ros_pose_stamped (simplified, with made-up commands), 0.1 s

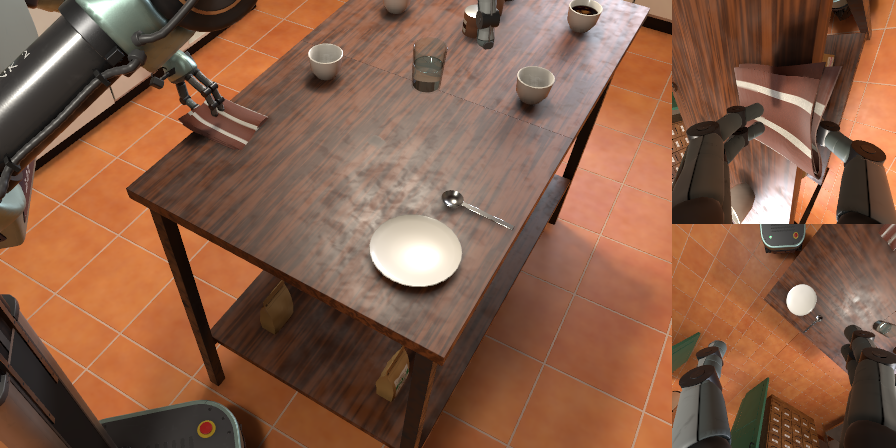R 623 -14 591, 0 0 -100, 0 100 0, 126, tips 0 -75 146, 12 74 147, -12 74 147. L 301 572 29, 43 -43 -80, -56 57 -60, 48, tips 0 36 145, 12 -30 147, -12 -29 147. Camera 357 -608 951, 13 64 -76, 98 -21 -1
right_pose: {position: {x: 0.6227, y: -0.0139, z: 0.5913}, orientation: {x: 0.000, y: -1.000, z: 0.001, w: 0.001}}
right_gripper: {position: 0.1261}
right_thumb: {thumb_x: 0.0000, thumb_y: -0.0749, thumb_z: 0.1456}
right_index: {index_x: 0.0115, index_y: 0.0736, index_z: 0.1467}
right_middle: {middle_x: -0.0115, middle_y: 0.0736, middle_z: 0.1467}
left_pose: {position: {x: 0.3015, y: 0.5719, z: 0.0287}, orientation: {x: -0.363, y: 0.876, z: -0.293, w: 0.122}}
left_gripper: {position: 0.0484}
left_thumb: {thumb_x: 0.0000, thumb_y: 0.0356, thumb_z: 0.1454}
left_index: {index_x: 0.0115, index_y: -0.0303, index_z: 0.1468}
left_middle: {middle_x: -0.0115, middle_y: -0.0294, middle_z: 0.1465}

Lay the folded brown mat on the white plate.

right_pose: {position: {x: 0.6228, y: -0.0139, z: 0.5915}, orientation: {x: 0.000, y: -1.000, z: 0.001, w: 0.001}}
left_pose: {position: {x: 0.2997, y: 0.5737, z: 0.0261}, orientation: {x: -0.363, y: 0.876, z: -0.293, w: 0.122}}
left_gripper: {position: 0.0397}
left_thumb: {thumb_x: 0.0000, thumb_y: 0.0306, thumb_z: 0.1454}
left_index: {index_x: 0.0115, index_y: -0.0253, index_z: 0.1468}
left_middle: {middle_x: -0.0115, middle_y: -0.0245, middle_z: 0.1465}
